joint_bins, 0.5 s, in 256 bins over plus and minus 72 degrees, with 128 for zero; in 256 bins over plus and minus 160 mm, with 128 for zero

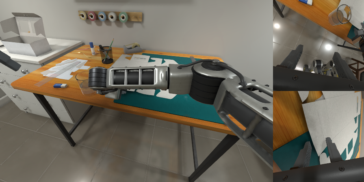R joints 86 -4 -96 74 -139 93 9, 563 39 784, 69 -27 -67, 64 -20 74, 36. L joints 70 70 -31 101 -82 107 29, 425 354 959, 29 -29 -91, -8 -96 28, 72. Torso joints 229. Base. Head -2 39. Camera 126 -3 1113, 78 -3 -63, -4 -100 0

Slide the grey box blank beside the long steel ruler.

131 128 130 123 131 126 122 54 128 128 128 128 128 128 128 167 128 128 128 128 128 128
